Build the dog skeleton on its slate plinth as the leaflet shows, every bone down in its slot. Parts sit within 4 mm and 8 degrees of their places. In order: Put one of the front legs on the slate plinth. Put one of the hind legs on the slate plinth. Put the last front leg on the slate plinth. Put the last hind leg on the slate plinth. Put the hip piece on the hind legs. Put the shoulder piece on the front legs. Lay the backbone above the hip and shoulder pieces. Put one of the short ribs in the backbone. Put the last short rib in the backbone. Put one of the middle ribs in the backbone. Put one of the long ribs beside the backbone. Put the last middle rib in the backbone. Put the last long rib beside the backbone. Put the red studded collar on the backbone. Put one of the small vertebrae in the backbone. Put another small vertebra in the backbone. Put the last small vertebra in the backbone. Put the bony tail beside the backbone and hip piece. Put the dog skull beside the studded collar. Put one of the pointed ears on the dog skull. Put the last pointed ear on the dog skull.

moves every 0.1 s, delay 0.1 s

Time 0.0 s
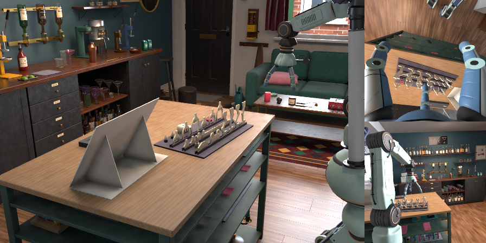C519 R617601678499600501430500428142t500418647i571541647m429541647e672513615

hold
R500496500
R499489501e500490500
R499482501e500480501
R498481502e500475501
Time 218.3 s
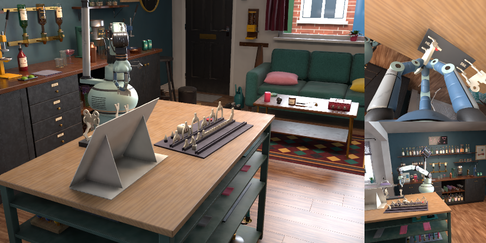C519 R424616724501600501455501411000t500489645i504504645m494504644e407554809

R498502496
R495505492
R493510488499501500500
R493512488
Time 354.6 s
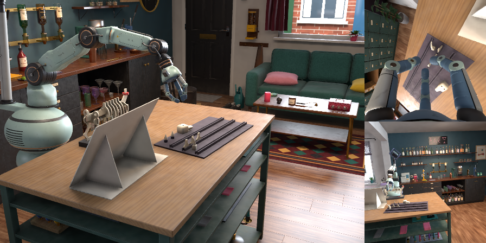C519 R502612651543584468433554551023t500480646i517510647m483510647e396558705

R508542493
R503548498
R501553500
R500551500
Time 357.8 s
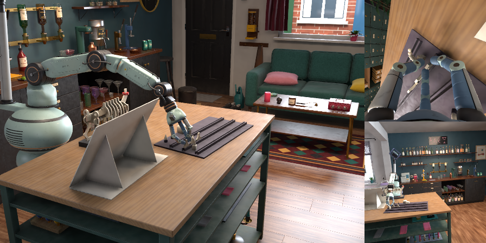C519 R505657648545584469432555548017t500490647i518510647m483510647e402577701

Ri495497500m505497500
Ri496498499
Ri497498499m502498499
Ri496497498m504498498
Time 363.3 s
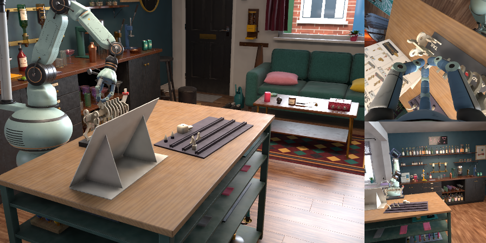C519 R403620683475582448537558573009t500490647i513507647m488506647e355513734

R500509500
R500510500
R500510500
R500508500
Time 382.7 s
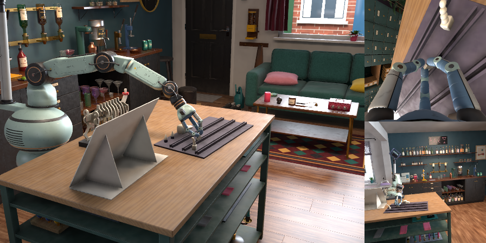C519 R520657670556574462440567543009t500490647i512506647m487506647e407580715

R500491500
R499483500
R497477500500501500500
R490474500500503500500
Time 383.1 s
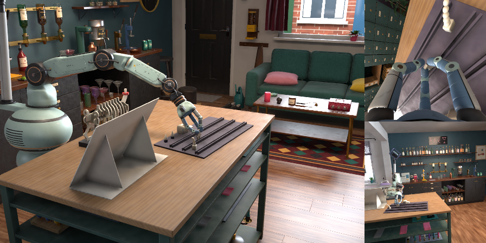C519 R519650670556574462440567543009t500490647i512506647m487506646e405575716

R480475500500507500500
R468479501500511500500
R457482502500515500500
R451484502500517500500
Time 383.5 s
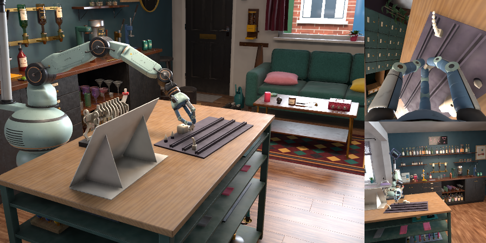C519 R506641670550574454447568552009t500490647i512506647m487506646e400558720

R448485502500518501500
R447486502500518501500
R448486502500519501500
R449486501500519501500
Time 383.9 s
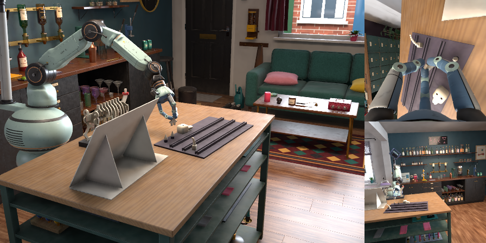C519 R486635670539574445460568562009t500490647i512506647m487506646e393545724

R448486501500519501500
R448486501500518501500
R449486502500518501500
R450486502500518501500
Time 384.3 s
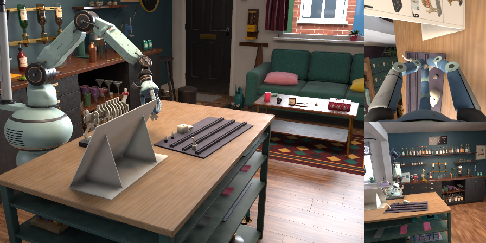C519 R461628671521574436481567571009t500490647i512506647m487506646e381531729

R450487501500518501500
R450487500500519501500
R449486500500519501500
R449486501501518501500
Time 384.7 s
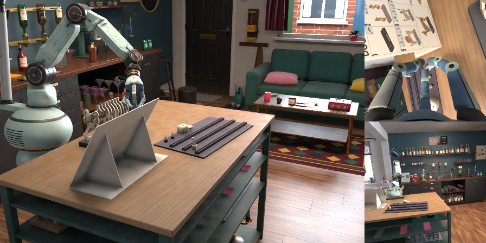C519 R439623671503574433500567574009t500490647i512506647m487506646e371522731

R449486501501518501500
R448485501500519501500
R449486501500519501500
R449487501500519501500
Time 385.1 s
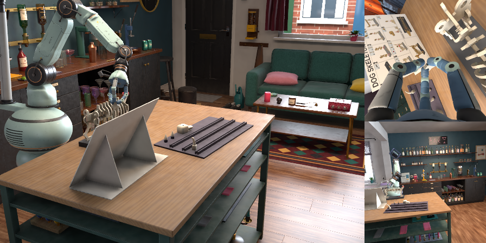C519 R416617672486574435519567572009t500490647i512506647m487506646e360516733

R451489501501518501500
R461496500501514501500
R473503500500510501500
R485508500500506501500
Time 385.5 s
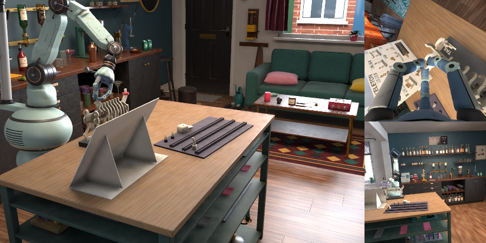C519 R400614672474575439532566568009t500490647i512506647m487506646e354512733

R494509500500503500500
R499506500
hold
hold
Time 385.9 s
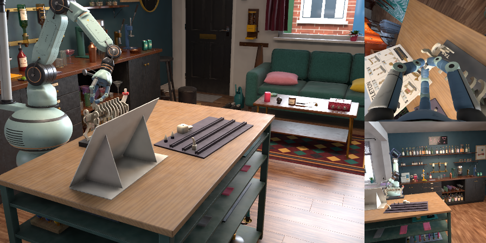C519 R397617672471575440535566566009t500490647i512506647m487506646e354513732

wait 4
R500502501499501500500
R500505502498502499500
R501507502498502499500
R500508501
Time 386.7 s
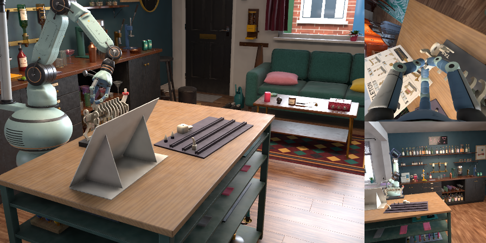C519 R397618673471574439537567564009t500490647i512506647m487506646e355513732

R500508500
R500509500
R500510500
R500511500
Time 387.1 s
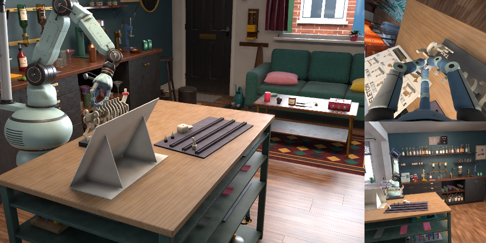C519 R397623673471574439537568564009t500490647i512506647m487506646e359515732

R500508500
R500505500
hold
hold
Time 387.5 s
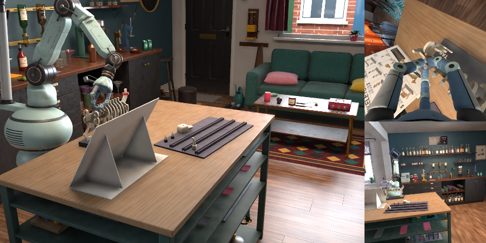C519 R397625673471574439537568564009t500490647i512506647m487506646e360516731

hold
Rt500494499i505503500m495503500
hold
Rt500494499
Rt500493499i505503499m495503499
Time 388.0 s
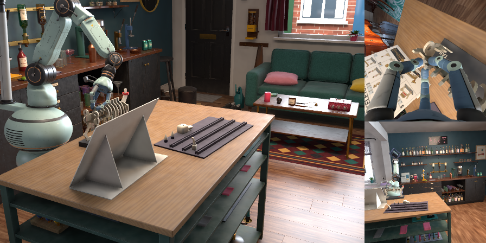C519 R397625673471574439537567564017t500485646i515508646m484508646e360516731

Rt500492500i505503500m495504500
Rt500491500i506504500m494504500
Rt500489501m496503501
Rt500489501
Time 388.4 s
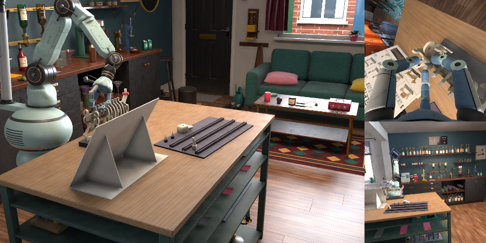C519 R397625673471574439537568564034t500474646i522512646m478512646e360516731

Rt500488501
Rt500490500
hold
Rt500497500i500501500
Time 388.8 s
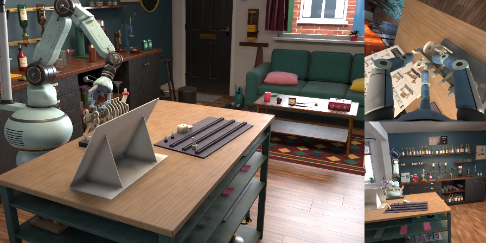C519 R397625673471574439537568564044t500462646i523513646m477513646e360516731

R501499500
R500496500
R500491500
R500483500500501499500
